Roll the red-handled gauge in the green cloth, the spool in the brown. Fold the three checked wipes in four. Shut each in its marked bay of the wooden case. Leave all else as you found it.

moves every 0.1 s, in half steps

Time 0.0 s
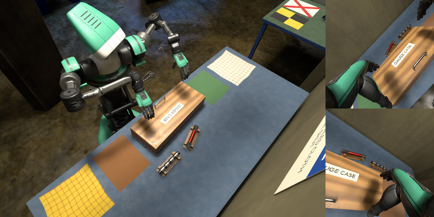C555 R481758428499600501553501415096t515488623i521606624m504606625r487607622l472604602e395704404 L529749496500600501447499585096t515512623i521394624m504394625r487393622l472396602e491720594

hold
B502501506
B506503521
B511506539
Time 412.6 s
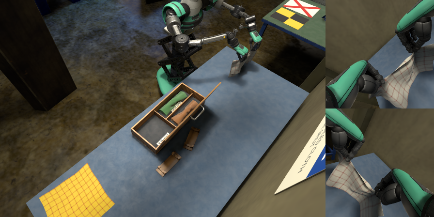C555 R650766549517599497588483455000t515539623i521548625m504545625r488547622l473549609e537732550 L677766577504599483450517585000t512451620i521456623m502450626r487453622l472451609e668752686

R507496492 L505496493
R513492487 L513492487
R519488479 L519488479
R525486474 L525486474
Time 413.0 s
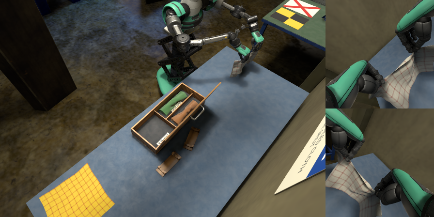C555 R653765546517599497588484455000t515539623i521548625m504545625r488547622l473549609e539732551 L680764574504599483450516585000t512451620i521456623m502450626r487453622l472451609e668752683

R529486472 L527486470
R525494474499500498500 L525494474499500498500
R518504481497500497500 L518506481497500497500
R500516500496500495500 L500518500495500497500
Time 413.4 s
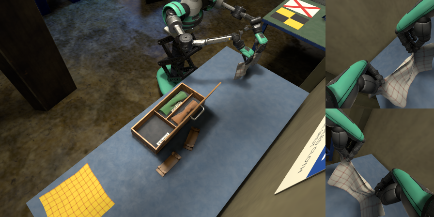C555 R658765541518598496587482455000t515539623i521548625m504545625r488547622l473549609e543732552 L684764569505598483451518585000t512451620i521456623m502450626r487453622l472451609e667750678

R484524515495500494500 L484524515493500495500
R473524527 L474522529
R470520532497500497500 L470520532497500497500
R470516532e469504494 L470518532
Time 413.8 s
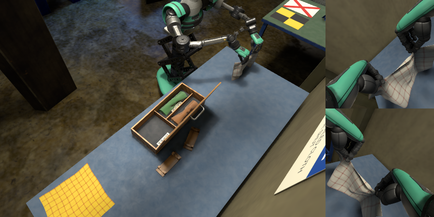C555 R653769547521598493587478455000t515539623i521548625m504545625r488547622l473549609e538735551 L679769575508598479451522585000t512451620i521456623m502450626r487453622l472451609e667754685

R468518531499500498500e469502494 L470516532499500498500
R468516531499500498500 L470514532499500498500
R470518532499500498500 L470518532499500498500
R471518531497500500500 L471518531499500498500
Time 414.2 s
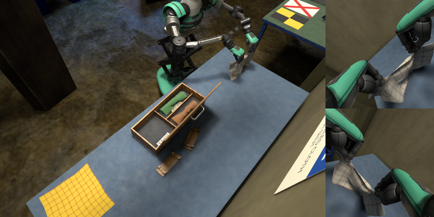C555 R646773553522597492586477455000t515539623i521548625m504545625r488547622l473549609e532736550 L673772581509597478451523584000t512451620i521456623m502450626r487453622l472451609e667757692

R471522531496500498500 L473520530497500497500
R473524530497500497500 L473524530497500497500e500506536
R473526527497500497500 L473528530497500497500e499506537
R473528527496500495500 L473528527496500495500
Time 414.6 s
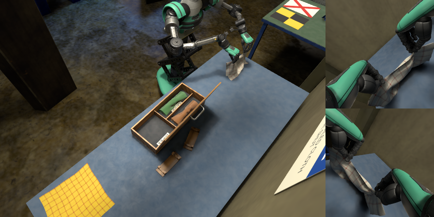C555 R641778559524597490586474456000t515539623i521548625m504545625r488547622l473549609e527739549 L667777587511596476452526584000t512451620i521456623m502450626r487453622l472451609e667759699

R473528527496500495500 L473530527496500495500
R474530529496500495500 L473530527497500497500
R475530526 L476528527497500497500
R474530529497498497500 L476528527496500495500
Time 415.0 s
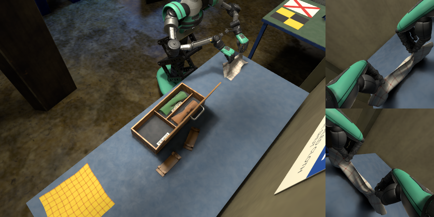C555 R635784564527595487585470457000t515539623i521548625m504545625r488547622l473549609e522743550 L662783592514595474453530583000t512451620i521456623m502450626r487453622l472451609e665761706

R475530526495498497500e481512502 L476530527496500495500
R475530526495500497500e481512502 L473530527496502495500
R475530526496500495500e484516505 L473530527496500495500
R473530527496500495500e482520507 L475530526496500495500
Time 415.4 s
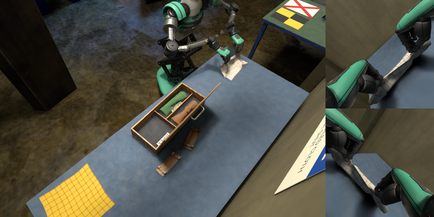C555 R630790570530594484584466458000t515539623i521548625m504545625r488547622l473549609e518746550 L657789598518594471454534582000t512451620i521456623m502450626r487453622l472451609e663763712

R473530527495500494500e483522508 L475532526496500495500
R476530527495500494500e485522507 L475532526495500494500
R477530526495500494500e486520509 L476532527493500495500
R475532526493500495500 L476532527493500495500
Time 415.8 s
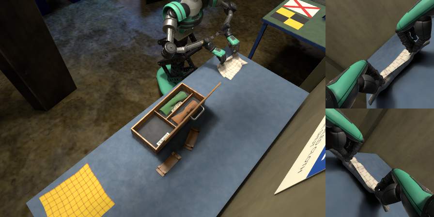C555 R625796575534592481583461459000t515539623i521548625m504545625r488547622l473549609e515750552 L652796603521592467455539580000t512451620i521456623m502450626r487453622l472451609e660765719

R475532526493500495500 L475530526495500494500
R475534526496500495500 L473532527496500495500
R476530527495500494500 L475530526496500495500
R478526523 L478530523496500495500
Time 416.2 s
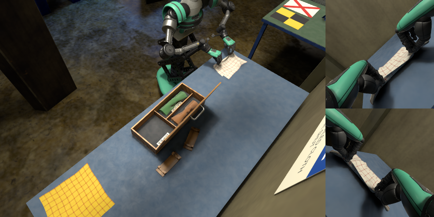C555 R620802580538590477581456461000t515539623i521548625m504545625r488547622l473549609e512755554 L647802608524590464457543579000t512451620i521456623m502450626r487453622l472451609e657766724

R481524521497500497500 L481526521
R486518514499500498500 L487518516499500498500
R490512510 L492510509499500498500
L495504504
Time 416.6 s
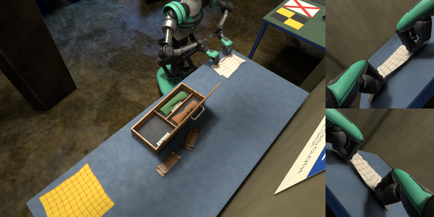C555 R617806583538589477581455461000t515539623i521548625m504545625r488547622l473549609e510758555 L644805611526589463458545579000t512451620i521456623m502450626r487453622l472451609e655767727

hold
hold
hold
Rt504531484i498481490m501494495r500503500l499502501 L501498502501500502500t507478487i497514493m503509495r500498500l499498500
R498498501501500502500t502512494i500499498m500508499r500508500l498509501 L500498503503500503500t505497497i499497499m502497498r500492500l498492501
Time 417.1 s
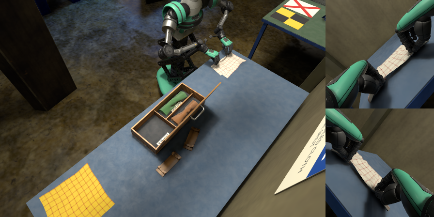C555 R617806583538589477581455461000t515539623i521549625m505546625r488547622l473549609e510758555 L644805611525589463457545579000t512451620i521456624m502450626r487453622l472450609e655767727

R497498503503500503500t500489501i500519502m499520501r499523500l498521501 L497496503503500503500t503521503i500478502m501482500r498474502l498480501
R497496503504500505500t499480502i500524500m499522501r499525500l500523500 L497498503503500503500t502530504i500473501m501481500r499473501l500479500
R497496503504500505500t499475503i499524499m499519501r500519500l501516499 L497496503503500503500t504534505i500479502m502483500r501481500
R497496503503500503500t499485501i500512499m500513500l501508499 L498498504504500505500t501517502i500486500m501488500r502493498l501492499
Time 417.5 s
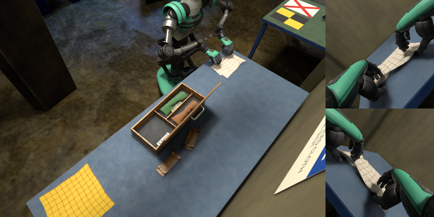C555 R617805584536591479582459460036t515521624i521574625m504570625r487573622l472573610e510757555 L643805612523591465456542580035t515480624i521430626m504430625r487425623l471428610e656767727

R497498503503500503500t500495500l501505499 L497496503505500503500t500505500m501494500l501494499
R497498503503500503500i500499500m500503500 Lr500500499
R498498501503500503500t500501500 L498498501501500502500
hold
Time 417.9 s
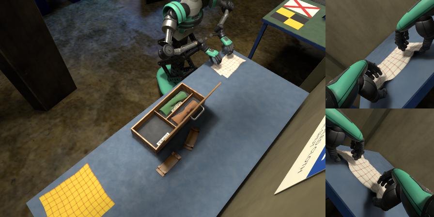C555 R616805584534592480583461460041t515519624i521575625m504574625r487574622l472577609e510757555 L643805612521592467456539580041t515481624i521425625m504426625r487425621l472423609e656766727

hold
L500498500
hold
R498494501 L498490501501500502500
R497488503503500503500e503488495 L497482503504500505500
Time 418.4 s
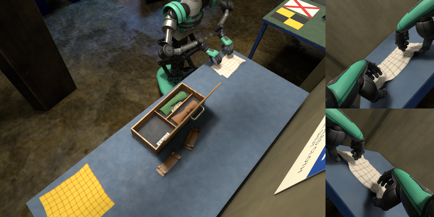C555 R616804584533592481583461460040t515519624i521574625m504574625r487574622l472577609e510756555 L643803612520592467455539581041t515481624i521425625m504426625r487425621l472423609e656766727

R495476504505500503500e502480490 L499466498508500507500
R493466501508500507500 L503456495509504508500e522478482
R490462488506500508500 L506458488511514507500
R487460474505498509500 L510466484511526507500
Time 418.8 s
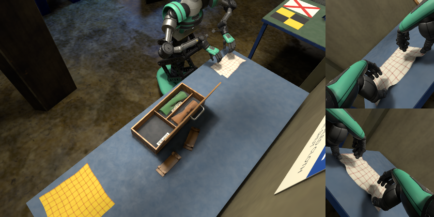C555 R614798583529594485585467458040t515519624i521574625m504574625r487574622l472577609e510752553 L643796611514595473459531586041t515481624i521425625m504426625r487425621l472423609e660762724

R485464466503496507500 L512472477511532507500
R486466460504494505500 L515470475511532507500
R486470457504496505500 L517470471511530507500
R486472454502496506500 L519470469511532507500
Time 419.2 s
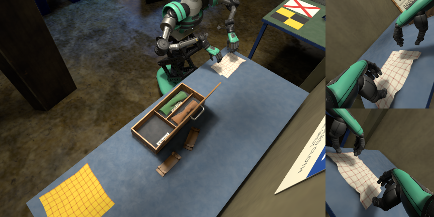C555 R611791575526596488587472460040t515519624i521574625m504574625r487574622l472577609e502744552 L646791606504598479478522595041t515481624i521425625m504426625r487425621l472423609e664756721

R485472456501496504500 L518472468509532508500
R485472456501496504500 L515474467508532507500
R484472459504496505500 L509478470509532505500
R486472457504496505500 L506482469508532504500
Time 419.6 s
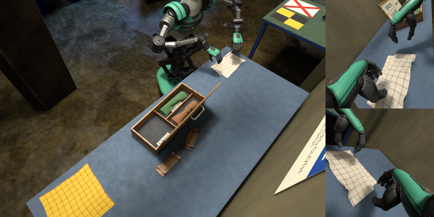C555 R608786566523597490589475462040t515519624i521574625m504574625r487574622l472577609e495738554 L649786600496599485500515599041t515481624i521425625m504426625r487425621l472423609e667753714

R485472456502496506500 L503488472507532502500
R485472456501496504500 L501492476504532499500
R485472456501496504500 L499494480506534498500
R483476457503494503500 L496496480506534498500
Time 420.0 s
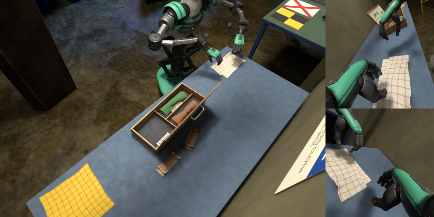C555 R605780557520598492591479465040t515519624i521574625m504574625r487574622l472577609e490734555 L649784595493599491523510597041t515481624i521425625m504426625r487425621l472423609e669754705

R480476457503488503500 L495496478504534499500
R479478455501484504500 L494498477503532497500
R479480452500484503500 L496498475503532497500
R479482455500484503500 L496500475505532496500
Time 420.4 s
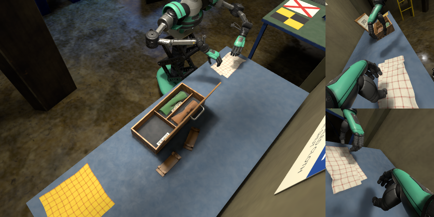C555 R601776548518598495595481474040t515519624i521574625m504574625r487574622l472577609e485732557 L648784590493600496545507589041t515481624i521425625m504426625r487425621l472423609e669754695

R478482454501482502500 L494500477506534498500
R479480455501482502500 L494500477504534499500
R482482458501484502500 L495500478504530499500e495490453
R484486467500486503500 L496500483503524497500
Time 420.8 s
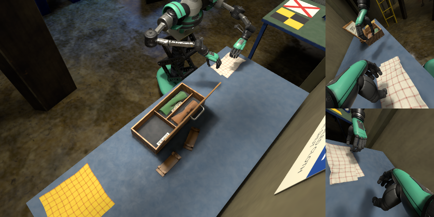C555 R597773539518598498597482486040t515519624i521574625m504574625r487574622l472577609e483730559 L647784586494600501564504577041t515481624i521425625m504426625r487425621l472423609e667754684

R488490476498490501500 L498498488503518497500
R493494485500494500500 L499498493502512499500
R495496494
hold
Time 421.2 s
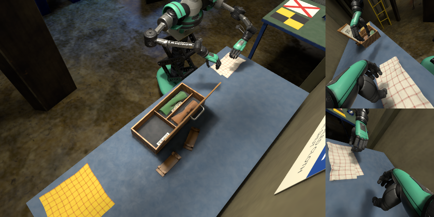C555 R595771536518598498598482489040t515519624i521574625m504574625r487574622l472577609e482730559 L647784584494600502570502572041t515481624i521425625m504426625r487425621l472423609e667752679

hold
hold
R505504503t500494500i500506500m500506500r500507500l500506500
R512510508501504502500t500492500i500508500m500508500r500509500l500507500
R523518515503508503500l500507500
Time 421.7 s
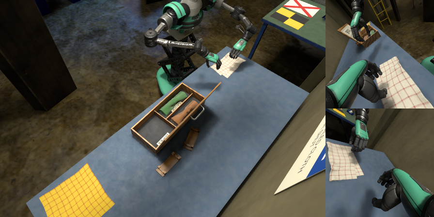C555 R596772537517598499598483488049t515515624i521579625m504579625r487580622l472582609e483731558 L647784584494600502570502572041t515481624i521425625m504426625r487425621l472423609e667752680

R532524520504512505500m500504500e524500486 L500500500
R543532527504516505500
R548534531504518505500
R548538534504518505500
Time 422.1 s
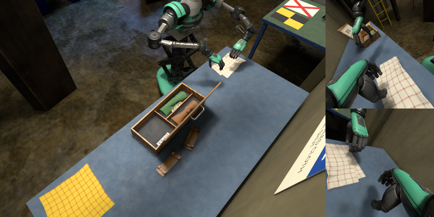C555 R604779542514599500597487478056t515511624i521582625m504583625r487583622l472585609e491732555 L647784584494600502570502572041t515481624i521425625m504426625r487425621l472423609e667752680

R549538532504518505500
R549538532504520505500
R549538532505520503500
R548538534505518503500
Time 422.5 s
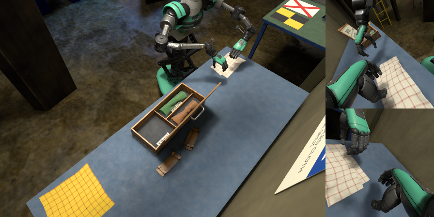C555 R614787549510599502593491465056t515511624i521582625m504583625r487583622l472585609e502735551 L647784584494600502570502572041t515481624i521425625m504426625r487425621l472423609e667752680

R549538532504518505500e565516488
R548538531504518505500e568516492
R549538529504516505500e565518494
R544546526503510503500
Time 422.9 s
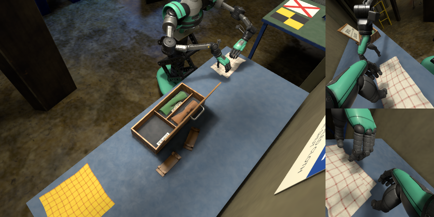C555 R624795555507600504588496453056t515511624i521582625m504583625r487583622l472585609e516739549 L647784584494600502570502572041t515481624i521425625m504426625r487425621l472423609e667752680

R543548522
R535548515
R524544511
R512532506
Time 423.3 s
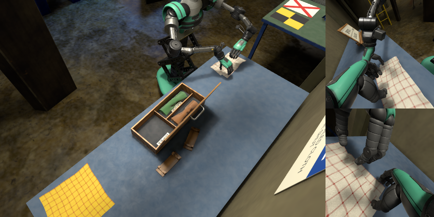C555 R631805559506600504588497452056t515511624i521582625m504583625r487583622l472585609e524744550 L647784584494600502570502572041t515481624i521425625m504426625r487425621l472423609e667752680

R504522502
hold
hold
hold
R500502500
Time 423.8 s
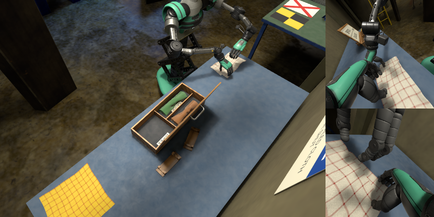C555 R632808559507600504588496452056t515511624i521582625m504583625r487583622l472585609e525746551 L647784584494600502570503572041t515481624i521425625m504426625r487425621l472423609e667752680

R500506500
R500508500
hold
R498502501500502500500
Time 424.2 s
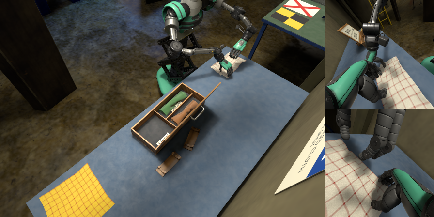C555 R632809559507600504588496452056t515511624i521582625m504583625r487583622l472585609e525747551 L647784584494600502570503572041t515481624i521425625m504426625r487425621l472423609e667752680

R498502501
Rt500499500
R500502500
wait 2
R502502499t501506500i500494500m500494500r500494500l500494500
R503502497t501512500i500489500m500489500r500489500l500489500
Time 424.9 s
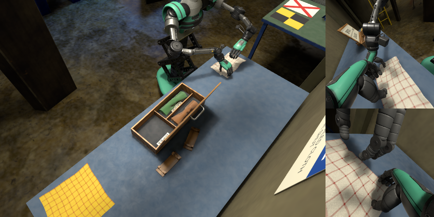C555 R632809559506600504587497451055t514511624i521581625m504582625r487582622l472584609e526747551 L647784584494600502570503572041t515481624i521425625m504426625r487425621l472423609e667752680

R505502496i500488500m500488500r500488500l500488500
R507502497t500512500i500489500m500488500r500488499l500489500
R507500497t500510500i500496500m500495500r500494499l500495500
R507500497t500505500i500496500m500496500r500496500l500496500
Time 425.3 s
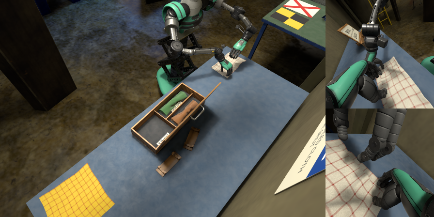C555 R633809558506600504587497451030t515522625i521568625m504568625r487568621l472570609e527747551 L647784584494600502570503572041t515481624i521425625m504426625r487425621l472423609e667752680

R506500495t501508498i500495499m500497499r500494500l500494500
R506500495t500501500i500498500m500498500r500499500l501499500
R507500497t500506499i500498500m500499500r500497500l501497500
R506500498t501516496i500493498m500496499r500497500l500497500
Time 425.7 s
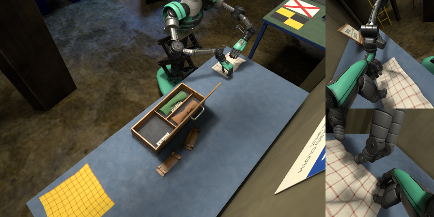C555 R634809557506600504587496451023t516527624i521565625m504566625r487565621l472567609e528747551 L647784584494600502570502572041t515481624i521425625m504426625r487425621l472423609e667752680

R506502498t500501500i500500501m500499500r500501500l500501500
R505502496i500502501m500501500
R505500496
R502502499t499494502i500502500
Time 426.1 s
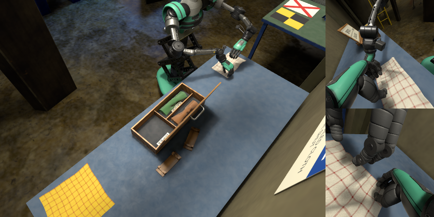C555 R636809557507600504587496451019t516531623i521565626m504565625r487566621l473568609e529747551 L647784584494600502570503572041t515481624i521425625m504426625r487425621l472423609e667752680

hold
Rt499496501
Rt499495501
hold
Rt498494501
R498500501
R498496501t498493501
R498484501
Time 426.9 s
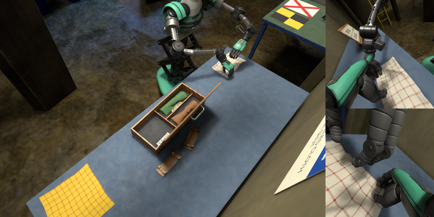C555 R636809557506600504587496451024t514527625i521566625m504566625r487566621l473568609e529747551 L647784584494600502570503572041t515481624i521425625m504426625r487425621l472423609e667752680

R497470500
R491460495499498498500t500502500
R478460489499494498500t501504499
R468462482497490497500
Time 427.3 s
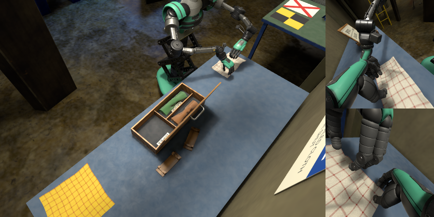C555 R634802556507600504588495453025t514525625i521566625m504566625r487566621l473568609e526744550 L647784584494600502570503572041t515481624i521425625m504426625r487425621l472423609e667752680

R461468477496488495500
R457474476495486497500
R457476476495486497500
R458476477496488495500
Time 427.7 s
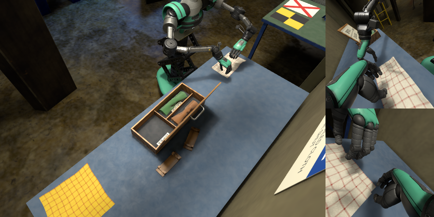C555 R626796551510600501592491461023t515528624i521566625m504566625r487566621l473568609e515741550 L647784584494600502570503572041t515481624i521425625m504426625r487425621l472423609e667752680

R457474476496488495500
R456474477496486495500e448476506
R456474477496486495500
R457476476496488498500
